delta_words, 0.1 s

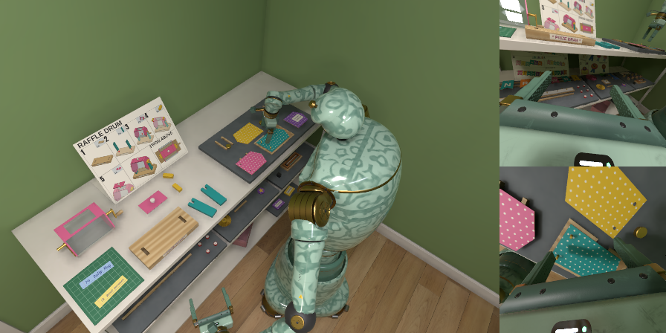R 124 1046 1142, -11 99 6, -16 -8 98, 110. L -101 1157 378, -36 7 93, 93 4 36, 110. Base. Camera 1132, 3 75 66, 100 -4 0

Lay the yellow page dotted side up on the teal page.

R left 9 up 5 away 13 tipnear 1 cw 23 tipleft 4 L right 0
